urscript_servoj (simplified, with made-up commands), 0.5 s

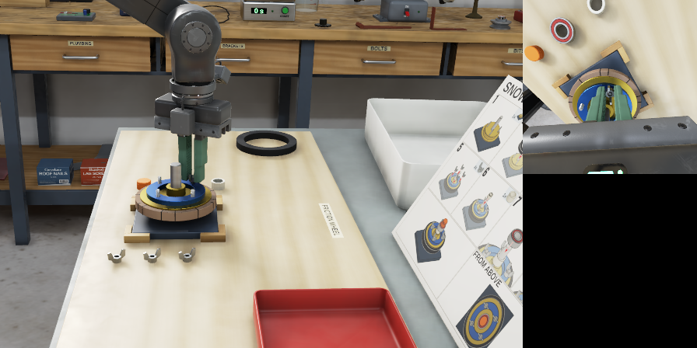R joints -11 36 86 0 57 -54, 555 27 84, 0 0 -100, 91 -43 0, 12. Torso joints 436. Base. Camera 581 -1016 500, 7 93 -37, 100 -7 4
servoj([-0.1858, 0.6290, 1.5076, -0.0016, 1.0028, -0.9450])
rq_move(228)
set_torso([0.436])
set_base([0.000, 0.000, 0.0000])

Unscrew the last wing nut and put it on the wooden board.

servoj([-0.1841, 0.6270, 1.5054, 0.0013, 1.0078, -1.8123])
rq_move(255)
set_base([0.000, 0.000, -0.0003])
